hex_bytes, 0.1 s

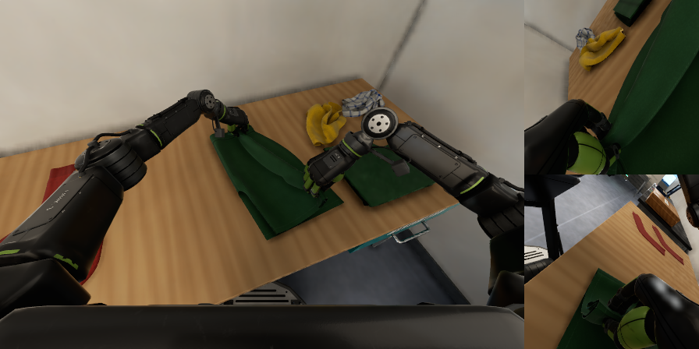R 159 477 283, 0 100 0, -92 0 -39, 0, tips 16 44 122, 20 59 125, 4 59 125, -13 54 122, -28 56 110. L -93 539 578, -9 97 22, -91 1 -40, 0, tips 16 -44 122, 20 -60 125, 4 -58 125, -13 -54 122, -28 -56 109. Base. Head 0 54. Camera 1388, 0 81 58, 100 0 0

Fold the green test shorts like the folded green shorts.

7F57B9875800800800FFF8008008008008008008008008008008008008008008008037F8820800800800FF0800800800800800800800800800800800800800800800800800800800800
